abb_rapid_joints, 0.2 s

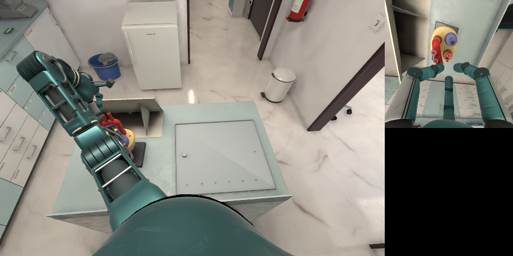R joints -38 57 71 -31 -104 -137, 556 306 1212, -6 2 -100, -94 33 6, 24, tips 0 -20 153, 17 10 153, -18 10 152. Torso joints 837. Base. Head -5 54. Camera 103 -6 1721, 58 -5 -81, -9 -100 0
MoveAbsJ [-37.7,56.8,71.0,-31.2,-103.8,-137.0], vmax, fine, tool0;
g_MoveTo 23.5;
Set_thumb [0.0,-20.0,152.8];
Set_index [17.3,10.0,152.7];
Set_middle [-17.6,10.1,152.4];
Set_torso [836.6];
Set_base [0.0,0.0,0.0];
Set_head [-4.9,54.5];

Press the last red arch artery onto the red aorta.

MoveAbsJ [-37.9,53.6,79.8,-32.2,-109.1,-140.2], vmax, fine, tool0;
g_MoveTo 24.0;
Set_index [17.0,10.2,152.7];
Set_middle [-17.5,10.0,152.4];
Set_base [-0.1,0.0,0.0];
Set_head [-4.8,54.5];
